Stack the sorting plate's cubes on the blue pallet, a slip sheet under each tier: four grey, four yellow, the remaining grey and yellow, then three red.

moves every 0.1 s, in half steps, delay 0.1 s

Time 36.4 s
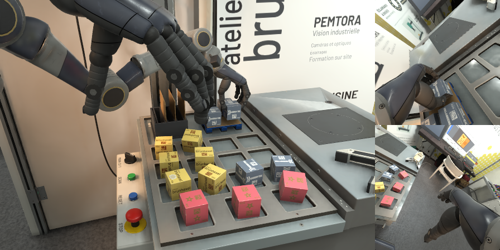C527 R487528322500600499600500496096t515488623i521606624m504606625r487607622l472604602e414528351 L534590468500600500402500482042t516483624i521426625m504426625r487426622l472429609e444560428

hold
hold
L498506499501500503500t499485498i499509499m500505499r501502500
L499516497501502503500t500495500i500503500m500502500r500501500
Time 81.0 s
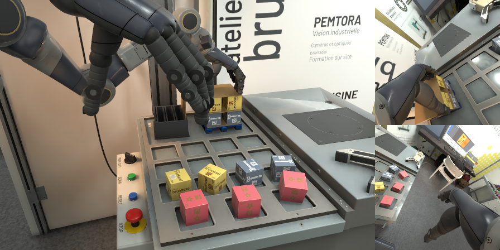C527 R487528322500600499600500496096t515488623i521606624m504606625r487607622l472604602e414528351 L525575457498600502403499476089t515506624i521402625m504403625r488404622l472403606e435561433

L512520402498494499500t500493500i500511500m500505500r500505500l500506502
L514520403498494499500t500488500i500505500m500505500r500504500l500505500e506520471
L514518403498494499500t500488500i500503500r500502500l500502500e507516474
L511518404498494499500t500498500i500503500e511516470
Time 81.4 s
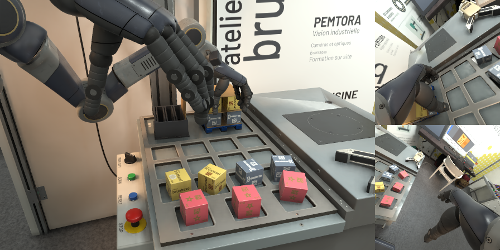C527 R487528322500600499600500496096t515488623i521606624m504606625r487607622l472604602e414528351 L528580435499600501404500471068t515497625i521415626m504414625r488414622l472413609e435567425

L512520402500494500500t500499500i500501500e514514469
L512520402500494500500t500498500i500501500
L513520405498496499500t500492500i500503500m500502500
L511520408498496499500t500499500i500501500m500501500
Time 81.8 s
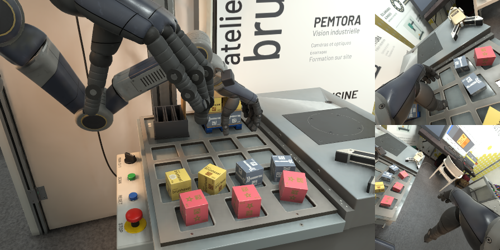C527 R487528322500600499600500496096t515488623i521606624m504606625r487607622l472604602e414528351 L531585414500600500406500467061t515492625i521417625m504417625r488416622l473414609e438570418

L511520416t500500499i500499500m500499500
L509518435t500502500m500499500
L505514456
L502506478
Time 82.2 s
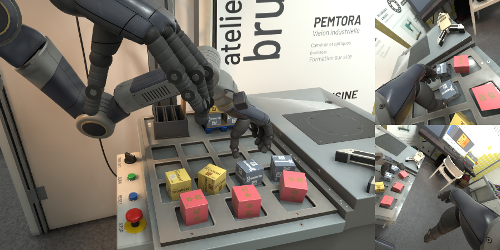C527 R487528322500600499600500496096t515488623i521606624m504606625r487607622l472604602e414528351 L534590396500600500406500465058t515490624i521417625m504417625r488416622l473414609e442571412

hold
L498498499
hold
L498502499
L498516499
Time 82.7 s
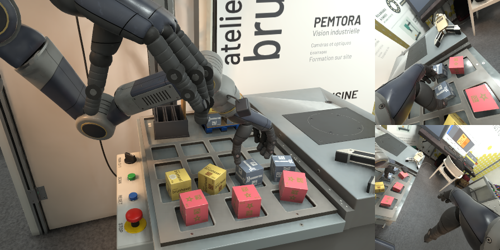C527 R487528322500600499600500496096t515488623i521606624m504606625r487607622l472604602e414528351 L534591393500600500406500465058t515490625i521417625m504417625r488416622l473414609e443572411

L498532499501498498500r500502500l500502500e488506500
L498536499t500494500i500503500m500501500
L498528499t500497500m500503500r500503500l500503500
L498516499500500500500t500490500i500510500m500510500r500505500l500504500
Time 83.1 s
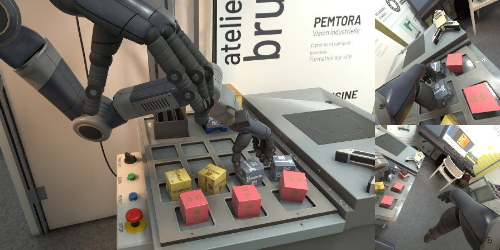C527 R487528322500600499600500496096t515488623i521606624m504606625r487607622l472604602e414528351 L534597394500600500407500464057t515489625i521417625m504417625r488417622l473416609e440573411

L497508498t500495500i500503500m500502500r500506500l500505500
Lt500499500i500502500m500502500r500503500l500502500
L497498498t500497500i500503500m500501500r500507500l500507500
L498484499t501489498i500508499m500504499
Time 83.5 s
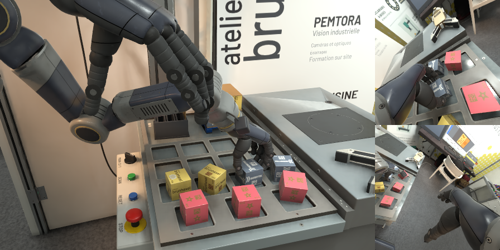C527 R487528322500600499600500496096t515488623i521606624m504606625r487607622l472604602e414528351 L534599394500600500407500464047t515484625i521422626m504422625r488422622l473421609e439574410

L498466499t501481496i500511498m500506499r500502500
L498446508t501479496i500510498r500503499
L494432522t500479496i500512498m500506499l500502500
L486430546500502500500t500480496
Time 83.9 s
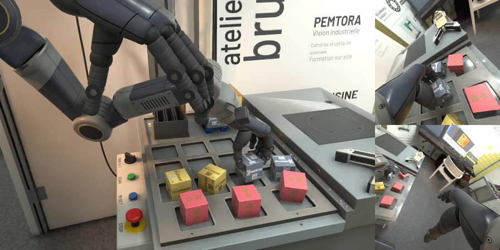C527 R487528322500600499600500496096t515488623i521606624m504606625r487607622l472604602e414528351 L534593394500600500407500464042t516482624i521424625m504424625r487425622l473427609e441572411

L482434569500506500500
L479446585500506500500e490484540
L475458595500506500500e481486542
L473466598500508500500
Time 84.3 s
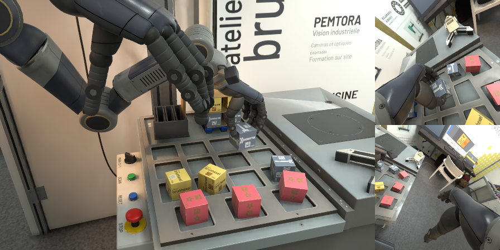C527 R487528322500600499600500496096t515488623i521606624m504606625r487607622l472604602e414528351 L531579409501600500406501467042t516482624i521425625m504425625r487425622l473428609e441569418

L473466598500508500500
L474466597502506501500
L474468597502506501500
L473468598500508500500
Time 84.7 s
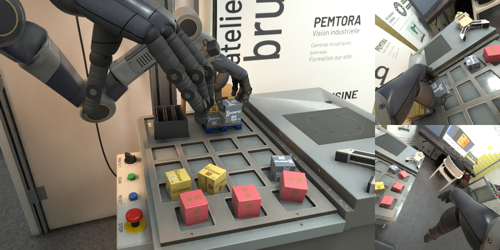C527 R487528322500600499600500496096t515488623i521606624m504606625r487607622l472604602e414528351 L525572431500600500404500472042t516482624i521425625m504425625r487425622l473428609e437566426

L473468598500508500500e484470542
L473468598500506500500
L473468598500506500500
L474470597500506500500
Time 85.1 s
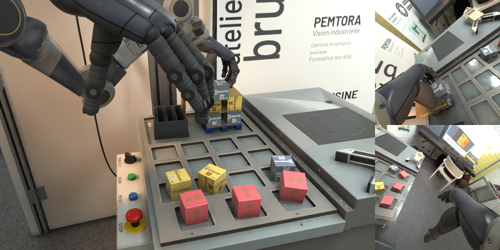C527 R487528322500600499600500496096t515488623i521606624m504606625r487607622l472604602e414528351 L520565454500600500402500478042t516482624i521425625m504425625r487425622l473428609e434559435

L475474595501506498500
L477490584
L481508566
L489522538
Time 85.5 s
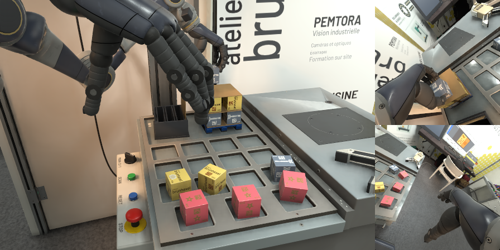C527 R487528322500600499600500496096t515488623i521606624m504606625r487607622l472604602e414528351 L515561475500600499402500482042t516482624i521425625m504425625r487425622l473428609e433552441

L494526513
L497518501t499480496
hold
hold
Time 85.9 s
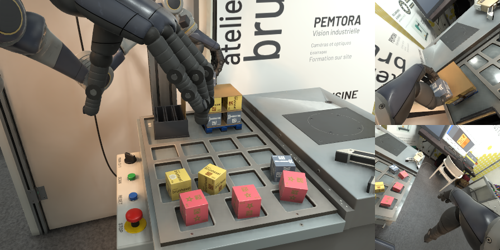C527 R487528322500600499600500496096t515488623i521606624m504606625r487607622l472604602e414528351 L514566480501600500402500482042t515482624i521425625m504425625r487425622l473428609e432553441

hold
L498508496499500502500t500490498i500506499m500503499r500501500
L497516498t501500500i500500501m500501500r500501500
L498512499497500501500t500501500i500498500m500498500r500499500l500498500e496500502
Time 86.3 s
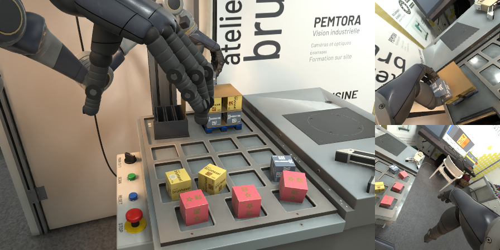C527 R487528322500600499600500496096t515488623i521606624m504606625r487607622l472604602e414528351 L514567480500600500402500482042t515482624i521425625m504425625r487425622l473428609e432553441

L498504499t500502500i500497500m500497500r500497500l500497500
Lt499503500i500496499m500496500r500495500l500495500
L498494499t500505500i500495500m500495500r500494500l500490500
L500474496t500504500m500497500l500491500
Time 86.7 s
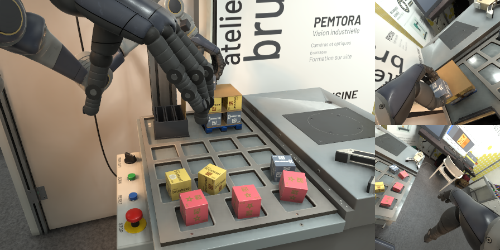C527 R487528322500600499600500496096t515488623i521606624m504606625r487607622l472604602e414528351 L514569480500600498402499482049t515485625i521422625m504422625r487422622l472425609e431553441

L504458486t500503500i500497500m500497500r500496500l500493500
L518472455502502501500m500498500l500496500
L534498425502504501500
L542518411500506500500
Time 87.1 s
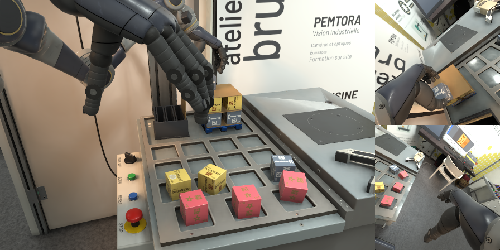C527 R487528322500600499600500496096t515488623i521606624m504606625r487607622l472604602e414528351 L516563476499600499402499482057t515490625i521417625m504418625r487417622l472415609e433552442

L545526410501506498500
L543528409501508498500e514520473
L542528411500508500500
L541530410500508500500
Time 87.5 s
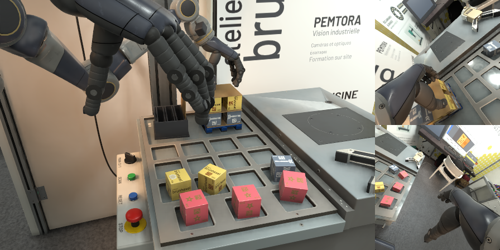C527 R487528322500600499600500496096t515488623i521606624m504606625r487607622l472604602e414528351 L526568456500600500401500487058t515490625i521417625m504417625r487416622l472414610e437557435

L543532409500508500500
L543530409498508499500
L542528411501508498500
L540530412501508498500
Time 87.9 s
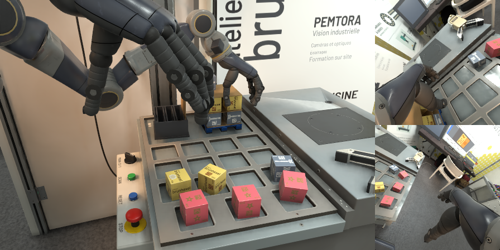C527 R487528322500600499600500496096t515488623i521606624m504606625r487607622l472604602e414528351 L536576436499600499400499494058t515490625i521417625m504417625r487416622l472414610e442560429

L542530411501510498500e526502476
L542530411501508498500e530498478
L542528411500508500500
L540530414
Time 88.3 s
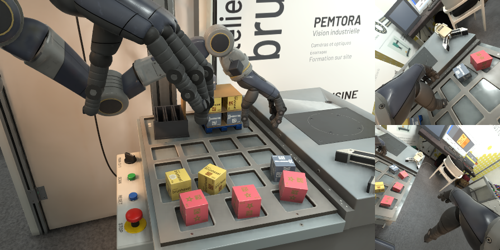C527 R487528322500600499600500496096t515488623i521606624m504606625r487607622l472604602e414528351 L545583417500600500400500500058t515490625i521417625m504417625r487416622l472414610e448561423

L538528422499504497500
L527524439
L517518461
L507510481
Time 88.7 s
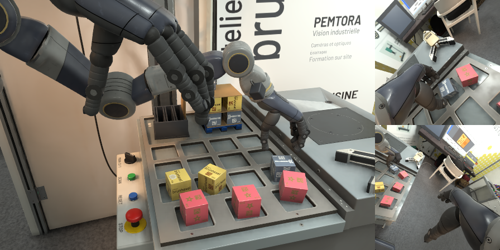C527 R487528322500600499600500496096t515488623i521606624m504606625r487607622l472604602e414528351 L554590400500600500400500504058t515490625i521417625m504417625r487416622l472414610e454561416

L500502493
hold
hold
hold
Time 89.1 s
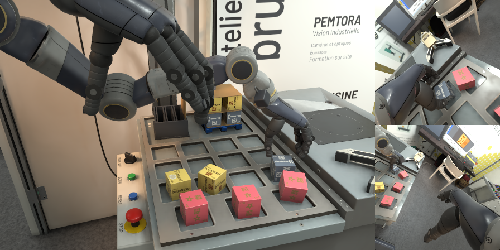C527 R487528322500600499600500496096t515488623i521606624m504606625r487607622l472604602e414528351 L555591397500600499400500504058t515490625i521417625m504417625r487416622l472414610e455561415

hold
L498516499
L498532499502500501500t500499500r500502500l500502500
L498534499t500494500i500503500m500501500
L498528499t500496500m500503500r500503500
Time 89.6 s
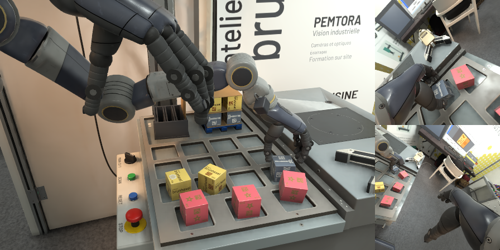C527 R487528322500600499600500496096t515488623i521606624m504606625r487607622l472604602e414528351 L555596398500600500400500504057t515489625i521417625m504417625r487417622l472415610e454562414

L497518498t500495500i500505500m500510500r500505500l500509500
L499506497t500496500i500505500m500505500r500505500
L499500497t500496500i500505500m500505500r500505500l500503500
L498496499t500501500i500505500m500499500r500505500l500502500
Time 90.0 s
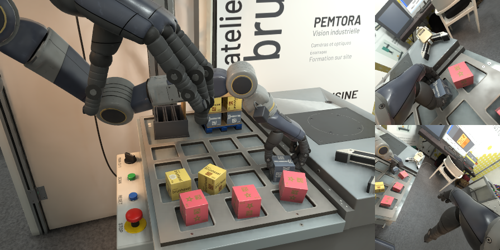C527 R487528322500600499600500496096t515488623i521606624m504606625r487607622l472604602e414528351 L555599398500600500400500504046t515484625i521423625m504423625r487422622l472424610e454563413

L498484499t500494499i500503500m500502500r500505500l500503500
L497466501t501485497i500505499m500504499
L495446509t501478496i500508499m500505499
L492432521i500509498e507478523
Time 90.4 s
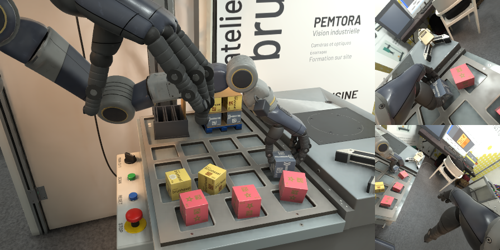C527 R487528322500600499600500496096t515488623i521606624m504606625r487607622l472604602e414528351 L555595398500600500400500504043t516483624i521424625m504425625r487425622l472426610e454562414

L485428545500498500500t500480496i500512498m500507499r501504499l500502500
L477434568500494500500
L473448587500492500500
L471460595500492500500
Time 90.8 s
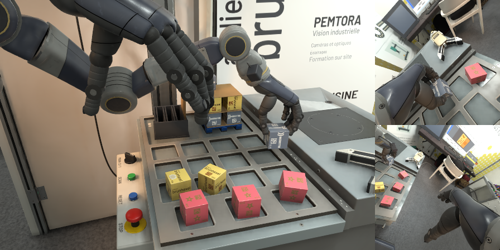C527 R487528322500600499600500496096t515488623i521606624m504606625r487607622l472604602e414528351 L551580410500600500400500501042t516482624i521425625m504425625r488426622l472428610e454558420

L470464596500492500500
L470466596500492500500
L470468596500492500500e484478537
L470468596501492503500
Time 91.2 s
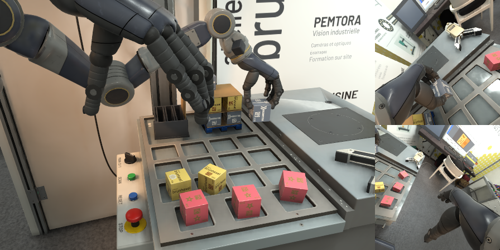C527 R487528322500600499600500496096t515488623i521606624m504606625r487607622l472604602e414528351 L545573432501600500400501494042t516482624i521425625m504425625r488426622l472428610e450556427

L469468598502492501500
L470468596500492500500
L470468596500492500500
L470466596502492501500
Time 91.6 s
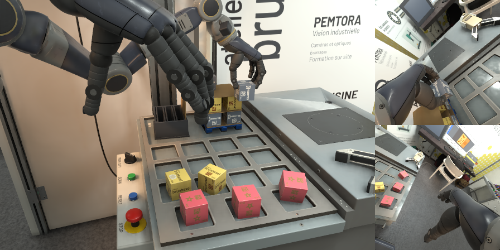C527 R487528322500600499600500496096t515488623i521606624m504606625r487607622l472604602e414528351 L539566454500600500401500488042t516482624i521425625m504425625r488426622l472428610e447551434

L468468595501492498500
L468474595501494498500
L472492584502496501500e492466525
L478508566
